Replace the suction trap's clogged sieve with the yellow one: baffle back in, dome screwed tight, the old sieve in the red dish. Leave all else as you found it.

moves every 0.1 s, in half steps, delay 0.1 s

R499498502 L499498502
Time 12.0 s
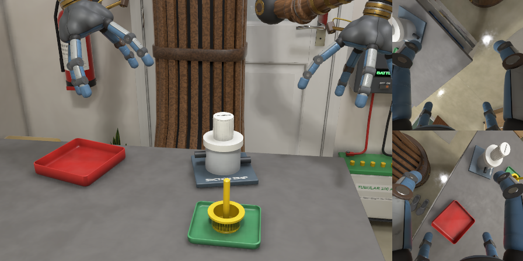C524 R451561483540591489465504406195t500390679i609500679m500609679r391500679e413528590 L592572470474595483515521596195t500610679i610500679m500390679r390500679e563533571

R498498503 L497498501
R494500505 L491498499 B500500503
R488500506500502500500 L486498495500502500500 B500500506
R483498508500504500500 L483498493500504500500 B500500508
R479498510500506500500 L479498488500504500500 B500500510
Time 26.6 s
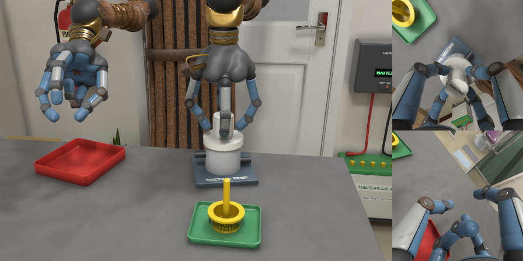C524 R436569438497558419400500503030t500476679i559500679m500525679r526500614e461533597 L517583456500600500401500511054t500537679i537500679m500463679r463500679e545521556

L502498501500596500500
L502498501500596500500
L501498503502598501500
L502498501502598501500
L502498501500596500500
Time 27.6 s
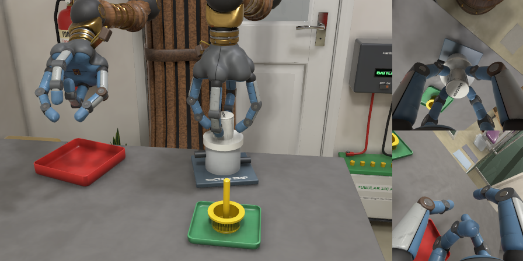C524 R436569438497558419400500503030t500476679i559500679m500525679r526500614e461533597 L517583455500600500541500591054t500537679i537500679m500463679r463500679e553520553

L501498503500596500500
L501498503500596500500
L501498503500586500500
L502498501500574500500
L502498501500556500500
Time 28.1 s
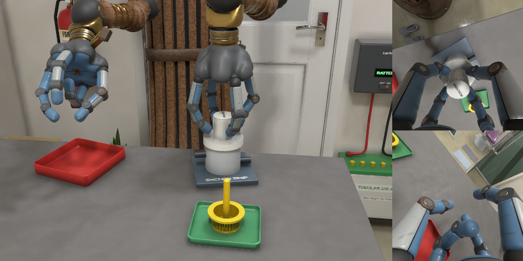C524 R436569438497558419400500503030t500476679i559500679m500525679r526500614e461533597 L517583456500600500596500527054t500537679i537500679m500463679r463500679e557520552

L501498503500536500500
L501498503500518500500
hold
hold
L501498503t500497500i498500500m500503500r502500500
Lt500495500i495500500m500506500r505500500
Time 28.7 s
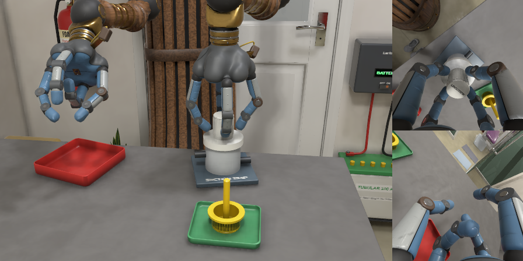C524 R436569438497558419400500503030t500476679i559500679m500525679r526500614e461533597 L517583456500600500600500503054t500537679i537500679m500463679r463500679e559520551

hold
Lt500495500i495500500m500506500r505500500
Lt500495500i495500500m500506500r505500500
Lt500500499i495500500m500501500r500499500
Lt500498499i498500499m500503498r502500499
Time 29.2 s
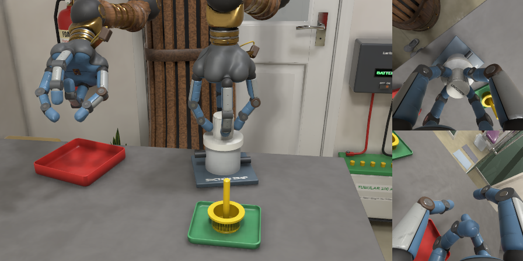C524 R436569438497558419400500503030t500476679i559500679m500525679r526500614e461533597 L517583456500600500600500504043t500531679i531500679m500469680r468500680e559520551

Lt500487494i482500491m500520490r519500491
Lt500474487i467500480m500536479r536500480
Lt500468480i457500469m500546468r545500469
L501496503500496500500i458500471m499545469
L501496503500472500500t500469481
L501496503500446500500r543500470
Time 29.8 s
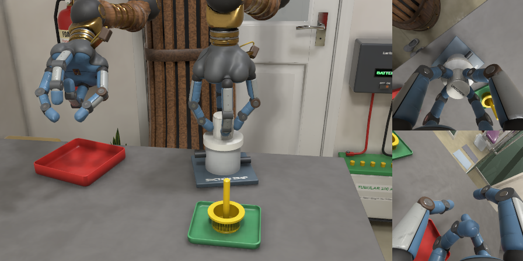C524 R436569438497558419400500503030t500476679i559500679m500525679r526500614e461533597 L517583456500600500600500505038t500529678i528500678m501471678r470500678e559520551

L501496503500424500500
L502496501500410500500
L502496501500404500500
L501496503500402500500
L501496503500402500500
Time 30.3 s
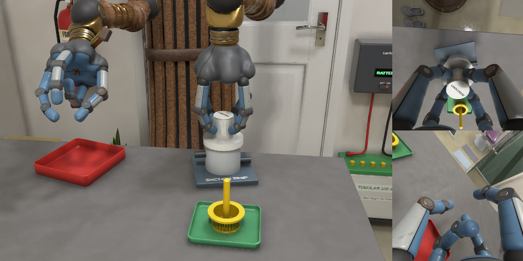C524 R436569438497558419400500503030t500476679i559500679m500525679r526500614e461533597 L517583456500600500571500570038t500529678i528500678m502471678r470500678e555520553

L502496501500404500500
L502496504500404500500m496544469
L502496504500402500500
L502496504500402500500
L502496504500404500500
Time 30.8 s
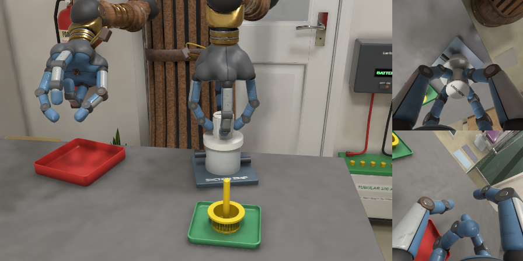C524 R436569438497558419400500503030t500476679i559500679m500525679r526500614e461533597 L517583455500600500485500599038t500528678i528500678m501471678r470500678e551521554

L502496504500404500500
L502496504500402500500
L502496504500402500500
L502496504500404500500
L501496506500404500500
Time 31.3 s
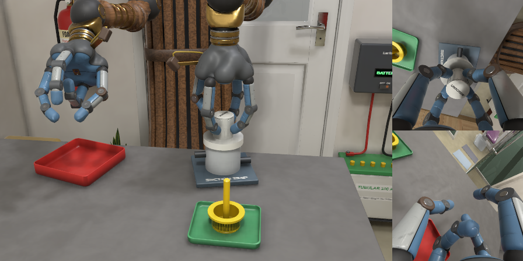C524 R436569438497558419400500503030t500476679i559500679m500525679r526500614e461533597 L517583455500600500412500547038t500529678i528500678m501471678r470500678e546521556

L501496506500402500500
L501496506500402500500t500470482i458499471m495544469r543501471
L501496506500404500500
L501496506500406500500
L501496506500416500500
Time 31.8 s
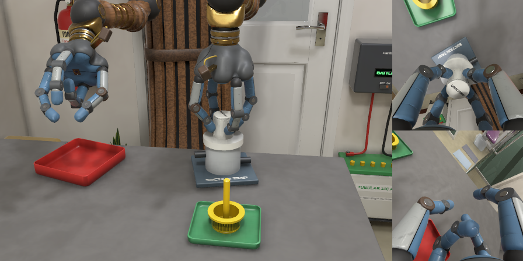C524 R436569438497558419400500503030t500476679i559500679m500525679r526500614e461533597 L517583455500600500410500457038t500529678i528500678m501471678r470501678e542520557

L501496506500432500500
L499496504500452500500
L499496504501470498500
L499496504501486498500
L499496504500496500500
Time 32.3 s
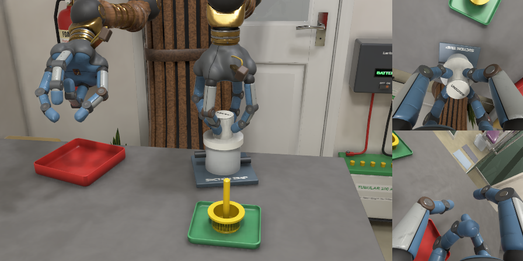C524 R436569438497558419400500503030t500476679i559500679m500525679r526500614e461533597 L517582455500600500446500416038t500529678i528500678m501471678r470501678e539520557

hold
hold
L501498503500500500500m494544470r543499471
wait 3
L501498503500500500500
hold
hold
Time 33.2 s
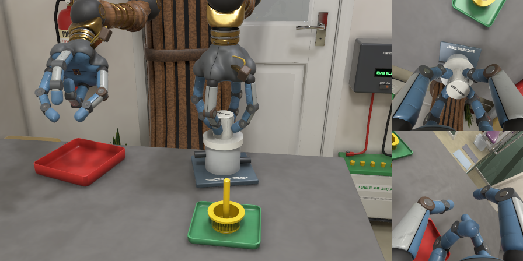C524 R436569438497558419400500503030t500476679i559500679m500525679r526500614e461533597 L517582455500600500451500413038t500529678i528500678m500471678r470501678e539520557

hold
L499496504500504500500t500473484i462500475m497541473r540499474
L498496506500508500500t500487494i482500491m497520491r520500491
L498496506500508500500t500501500i499500500m500500501r500499500
L498496506500510500500i501500500m500499500r499500500
L499498504500514500500t500501499i501500499m500499499r499500499
L499498504500520500500t500501499i501500499m500498499r499500499
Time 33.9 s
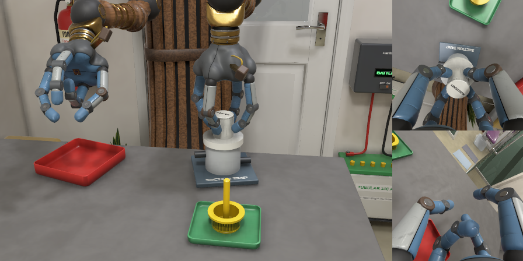C524 R436569438497558419400500503030t500476679i559500679m500525679r526500614e461533597 L517582455500600500446500416042t500531679i530500679m500469680r468501679e539520557

L499498504500538500500t500502499i502500499m500497499r497499499
L501498503500558500500t500504500i504500500m500495500r496499501
L502498501500576500500t500504501i505501500
L502498501500590500500
L501498503499596502500i502500500
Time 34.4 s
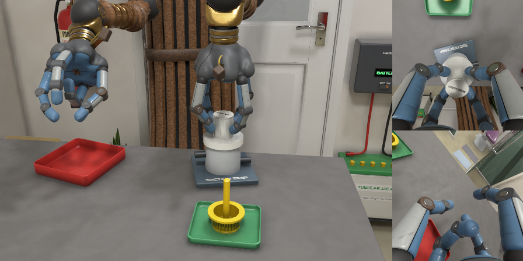C524 R436569438497558419400500503030t500476679i559500679m500525679r526500614e461533597 L517582456501600500415501448051t500536678i535500678m500465679r465500679e541520557

L502498501499598502500r499500500
L502498501500598500500
L502498501500596500500
L501500503502596501500
L501500503500598500500
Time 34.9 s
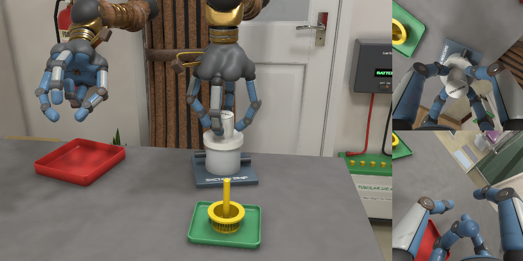C524 R436569438497558419400500503030t500476679i559500679m500525679r526500614e461533597 L517582455500600500407501538053t500537679i537500678m500464679r463500679e546521556

L502498501500598500500
L501498503500596500500
L502498501500596500500
L503498502502598501500
L501498503502598501500
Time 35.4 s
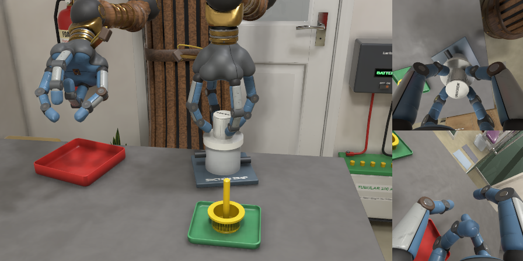C524 R436569438497558419400500503030t500476679i559500679m500525679r526500614e461533597 L517582455500600500476501597053t500537679i537500678m500464679r463500679e550521555

L501498503500596500500
L501498503500596500500
L502498501500596500500
L501498503500596500500
L502498501500596500500
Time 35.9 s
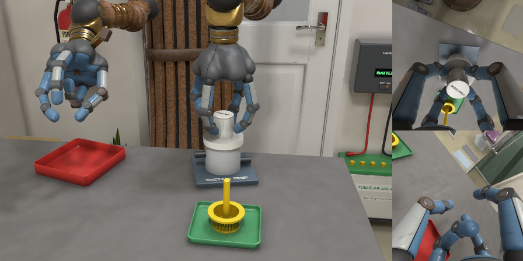C524 R436569438497558419400500503030t500476679i559500679m500525679r526500614e461533597 L517582456500600500564500577053t500537679i537500678m500464679r463500679e554520553

L502498501500586500500
L501498503500574500500
L501498503500556500500
L502498501500536500500
L501498503500518500500
